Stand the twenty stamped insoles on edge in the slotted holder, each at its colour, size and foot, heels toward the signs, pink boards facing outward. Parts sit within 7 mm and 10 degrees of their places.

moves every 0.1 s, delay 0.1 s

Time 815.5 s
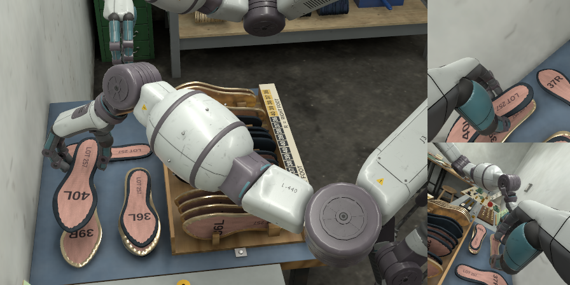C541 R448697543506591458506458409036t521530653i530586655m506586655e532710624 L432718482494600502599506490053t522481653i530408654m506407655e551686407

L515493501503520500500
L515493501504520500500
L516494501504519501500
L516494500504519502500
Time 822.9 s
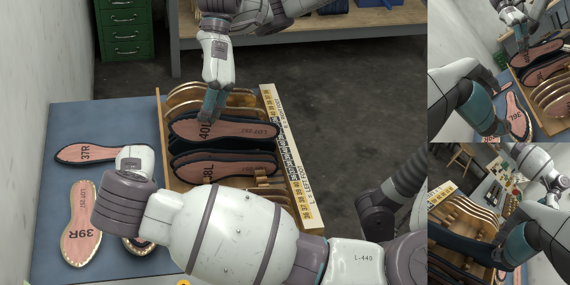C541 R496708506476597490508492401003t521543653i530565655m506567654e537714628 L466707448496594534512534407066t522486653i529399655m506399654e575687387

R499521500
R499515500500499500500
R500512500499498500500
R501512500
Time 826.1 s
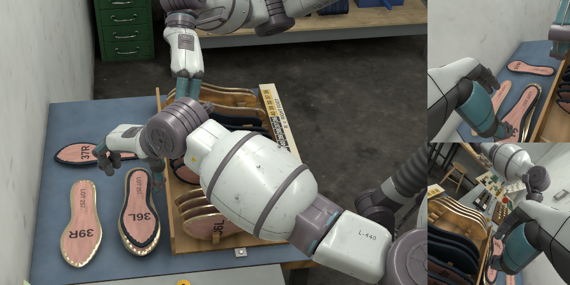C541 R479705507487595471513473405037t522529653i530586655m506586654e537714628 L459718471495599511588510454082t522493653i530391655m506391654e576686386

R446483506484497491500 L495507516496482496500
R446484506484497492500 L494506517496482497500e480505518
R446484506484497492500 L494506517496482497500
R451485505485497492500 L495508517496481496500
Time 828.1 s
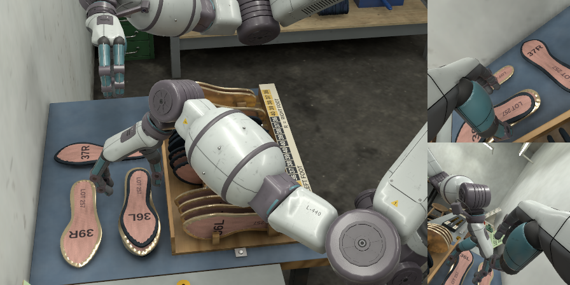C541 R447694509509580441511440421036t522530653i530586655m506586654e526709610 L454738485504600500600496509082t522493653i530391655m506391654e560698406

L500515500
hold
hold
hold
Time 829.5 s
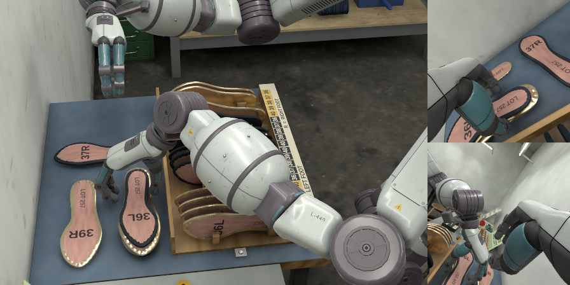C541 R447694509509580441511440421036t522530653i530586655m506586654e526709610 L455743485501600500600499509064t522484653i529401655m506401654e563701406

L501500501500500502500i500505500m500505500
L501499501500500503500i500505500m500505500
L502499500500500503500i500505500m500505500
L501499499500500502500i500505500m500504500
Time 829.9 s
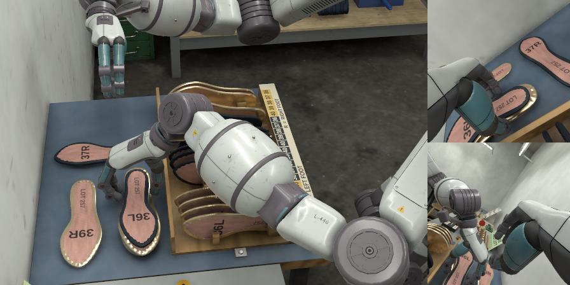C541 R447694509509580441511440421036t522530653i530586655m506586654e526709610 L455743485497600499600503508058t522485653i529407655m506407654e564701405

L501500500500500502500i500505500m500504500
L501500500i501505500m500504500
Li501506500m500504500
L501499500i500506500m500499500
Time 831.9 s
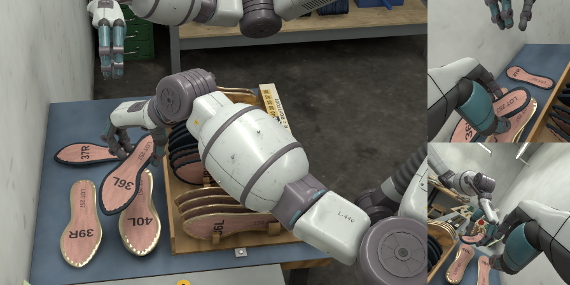C541 R444693528508578438511438422036t522530653i530586655m506586654e529709620 L459714485493599509590510458047t522483653i529416654m506415654e569687391

R495498545497500500500 L506494497505519502500e508493490
R496499534496500500500 L506495497506518503500
R500498501497500500500e502502502 L506495497507518503500
R504499467498500500500e499506488 L506496497507517504500
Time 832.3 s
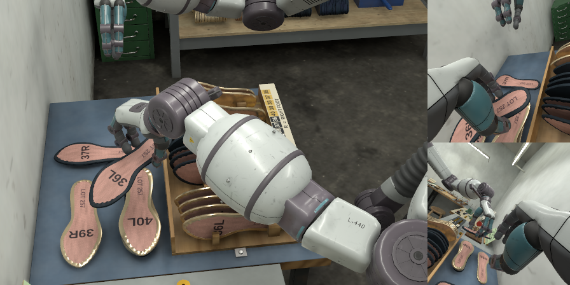C541 R442692547507575435510434425036t522530653i530586655m506586654e532708627 L462712484493598516575516436047t522483653i529416654m506415654e572684388

R506499446498500500500e497509478 L506496496508517505500
R506499444 L507496495509516505500
R506500446498501500500 L508498497511515505500
R506499447 L507497498511514506500
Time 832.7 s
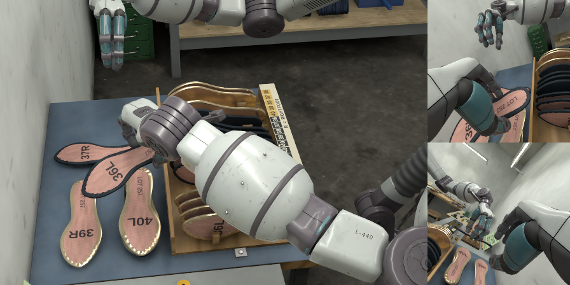C541 R444692530507574433510432427036t522530653i530586655m506586654e531711620 L465710483491595528556528422047t522483653i529416654m506415654e576686386

R506499448498500500500 L507499498512513507500t501476496
R506499447498500501500 L507499497513513507500
R505500446498501500500 L507500497513512507500
R506499450498501500500e497504475 L507500497513511507500
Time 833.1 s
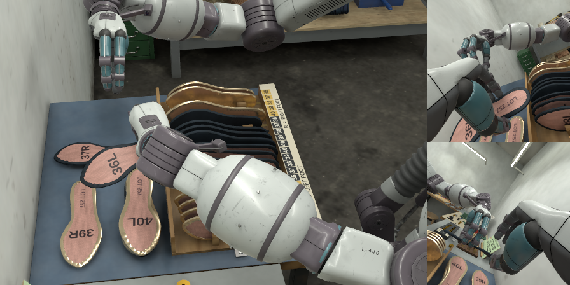C541 R447692508507572431510431429036t522530653i530586655m506586654e529714608 L468708483489588546537547420047t522483653i529416654m506415654e580694388

R504499469 L507500497514511507500
R501499489 L507500497514511507500
L506500499514511507500e500520516
L505500499513511507500e497517515
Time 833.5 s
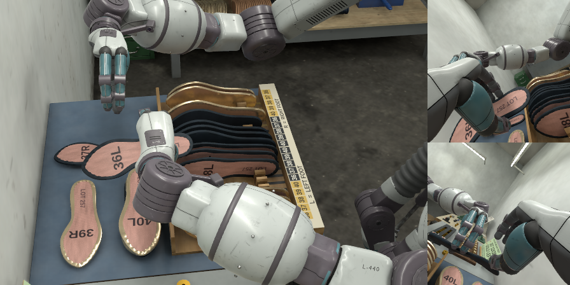C541 R450691494507571430509430429036t522530653i530586655m506586654e529715601 L471707482488576564518565426047t522483653i529416654m506415654e583704393

L503500499508507505500e497511511
hold
L500499500500501500500
hold
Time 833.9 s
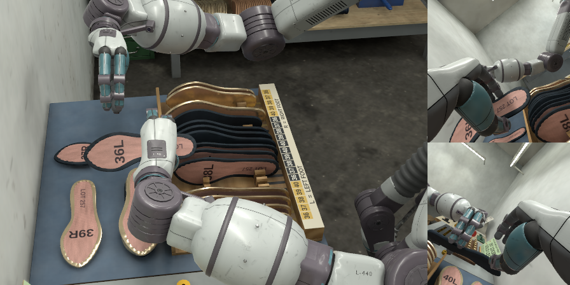C541 R449691494506571430509429430036t522530653i530586655m506586654e529715601 L472707482489567574506574433047t522483653i529416654m506415654e582709398

hold
hold
hold
R500512493500501498500t500503500i500497500m500497500
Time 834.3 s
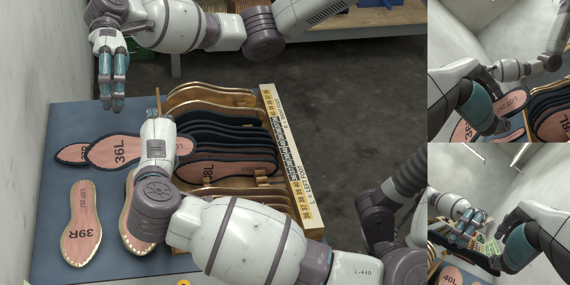C541 R449691494506571430509429430036t522530653i530586655m506586654e529715601 L472707482490567573506574433047t522483653i529416654m506415654e582708398

R500522486500503497500t500505500i500495500m500495500
R501526483500503497500i500495500
R501519485500502498500t500504500i500495500m500495500 Lt500477496i501515496
R501514487t500503500i500495500m500495500
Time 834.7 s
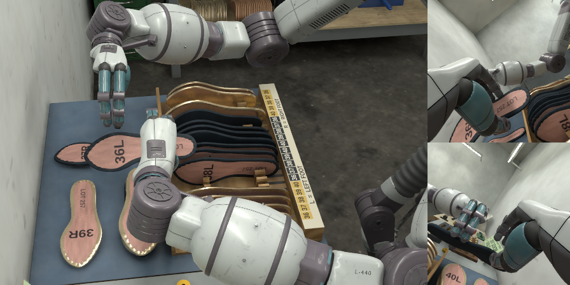C541 R450699489507571430504429429027t522534653i530581655m506581654e531718599 L472707482490567573506574433047t522483653i529416654m506415654e582708398

R501511490t500503500i500495500m500495500
R500506494t499504500i500495500m500495500
Rt499504500i500495500m500495500
R500500500t500504500i500495500m500495500
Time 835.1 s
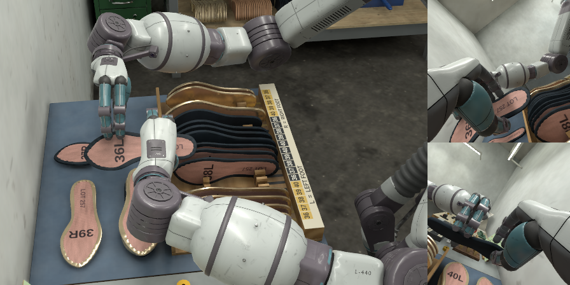C541 R450703485507571430504429429016t521538653i530575655m506575654e532719596 L472707482490567573506574433047t521483653i531416654m506415655e582708398

Rt500504500i500495500m500495500
Rt500504500i500494500m500495500
Rt500504500i500494500m500495500
Rt500502500i500495500m500495500
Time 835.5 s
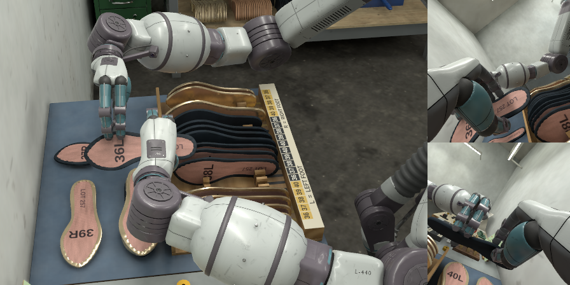C541 R450703485507571430504429429006t521543653i530569655m506569655e532719596 L472707482490567573506574433047t521483653i531416654m506415655e582708398

Rt501506498i500496498m500499499
R500499500t501513496i499493497m500498498
Rt502518494i499491495m500497497
Rt501516495
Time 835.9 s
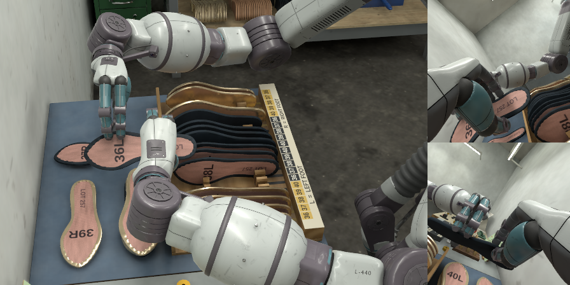C541 R450703485507571430504429429004t521544653i530567655m506568654e532719596 L472707482490567573506574433047t521483653i531416654m506414655e582708398

Rt502516495i500489496m500494498 Lt502476497i499514497m500508497
hold
Lt502482498i499511498m500506498
Lt500494499i500504499m500502499
Lt500501500i501500500m501500500
Li501500500m500499500
L501499498t500501500i500499500
L502490488m500499500
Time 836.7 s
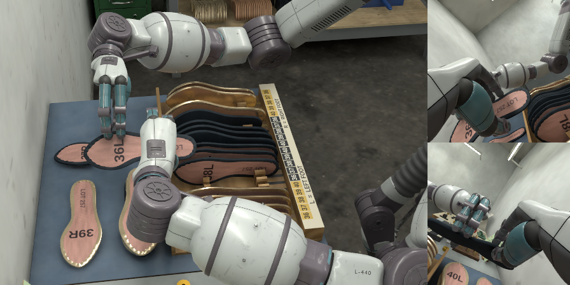C541 R450703485507571430504429429003t521544653i530567655m505567655e532719596 L472707482490567573506574433051t521485653i531415655m506413655e582708398

L502480476499499500500t500502500i500497500m500497500
L500477464495499499500t500505500i500491500m500491500
L498484459490500498500t501506500i500485500m500487500e499471479
L493495460486500498500t501507500i499485500m500486500e495468480
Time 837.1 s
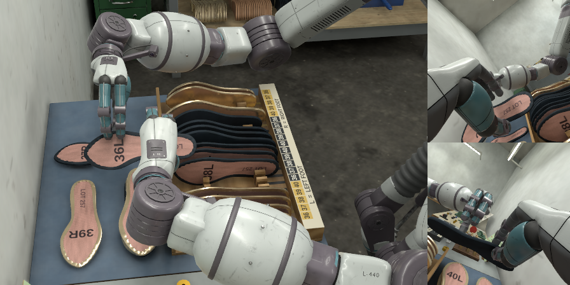C541 R450703485507571430504429429003t522544653i530567655m505567655e532719596 L473701474489569571507572431057t521487653i531411655m506409655e583704393

R502501500501500500500 L490506463483499497500t501504500
R515501498507500502500 L489512466482499497500t500501500
R530499496513500504500 L489512467481499497500t500499500
R539499496516500505500 L490512467481499497500t500497500
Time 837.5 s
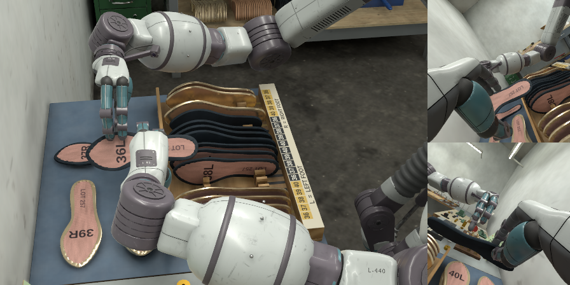C541 R452703485506573432505432427003t522544653i530567655m505567655e532719597 L470703457492583555510555417077t521493653i530396655m506395655e581693387

R542500496517499504500 L491510469482499497500t500497500
R541501496517499504500 L494507480488500498500
R539501496517499504500
R539501496517500504500
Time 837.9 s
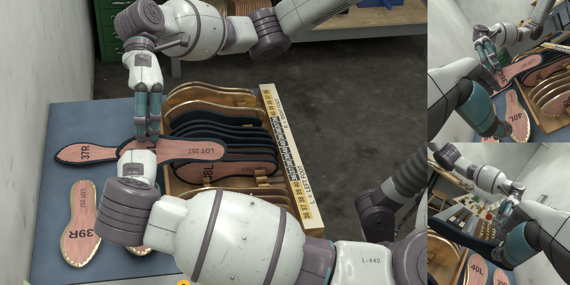C541 R468704485500588452509452413003t522544653i530567655m505567655e532717606 L467707444496594534513535407074t522490653i530396655m506395655e576685385

R539500496517500504500
R540501495517499504500
R540501495517499504500
R539502495517499504500
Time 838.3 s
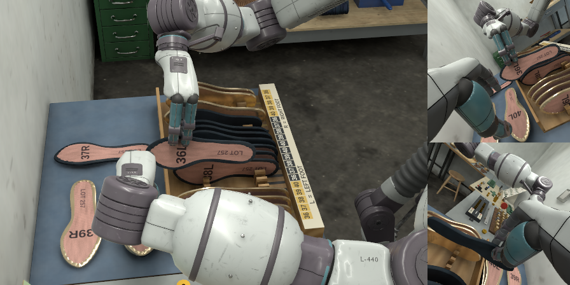C541 R484705485493596474512475404003t522544653i530567655m505567655e529713610 L467707444496594533513534407074t522490653i530396655m506395655e576685385

R536502495516499504500t500516495m501495497 L500500500
R524501497511500502500
hold
hold
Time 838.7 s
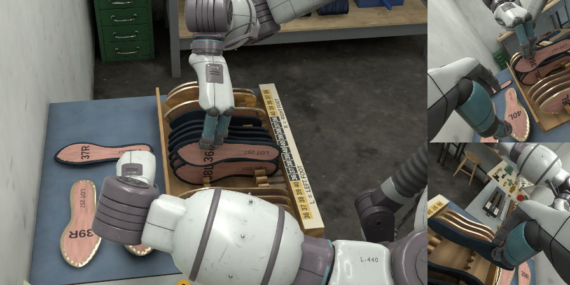C541 R498706484486599495513497401003t521544653i530567655m506567654e524708607 L467707444496594534513534407074t522490653i530396655m506395655e576685385

hold
hold
hold
R501500499
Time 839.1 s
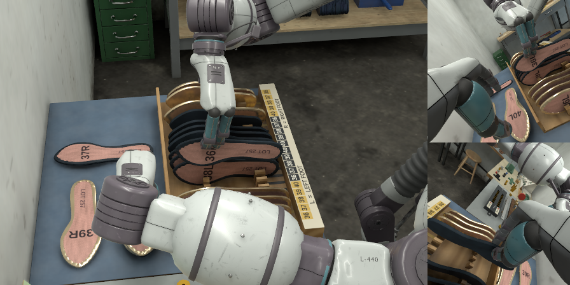C541 R498706484487599496513497401003t521544653i530567655m506568654e524707607 L467707444496594533513534407074t522490653i530396655m506395655e576685385

hold
R500500499
hold
hold
hold
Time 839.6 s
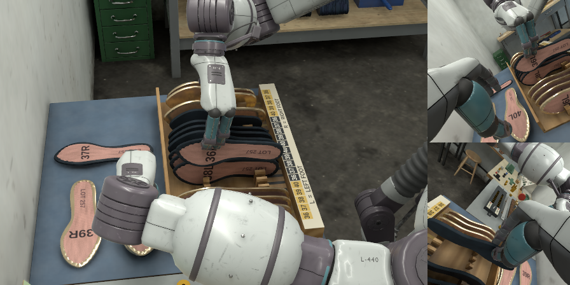C541 R498706484487599496513497401003t521544653i530567655m506568654e524708606 L467707444496594533513534407074t522490653i530396655m506395655e576685385

R505507500500500505500 Lt500503500i500495500m500496500
R508515500500500510500 Lt500507500i500492500m500493500
R508523500500500508500 Lt500510500i500490500m500490500
R503526500 Lt500511500i500490500m500489500
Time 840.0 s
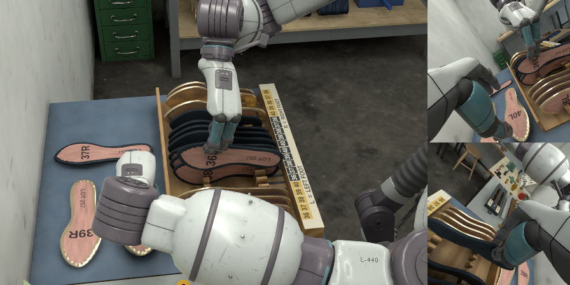C541 R500710484479598495513498401003t521544653i530567655m506568654e526709608 L467708444496594534513534407084t521494653i530390655m506390655e576685385

R500525500 Lt500511500i500489500m500489500
R500521500
R500515500499499500500 Lt500504500
R500512500499498500500
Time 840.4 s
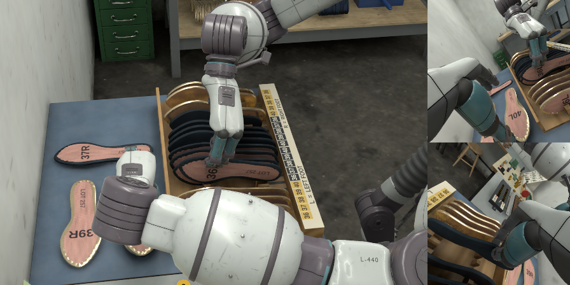C541 R500720484478597495513498401003t521544653i530567655m506568654e530714611 L467707444496594534513534407109t521507653i530377655m506378655e576685385

R500512501500498500500
R500513500
R500514500
R500513500
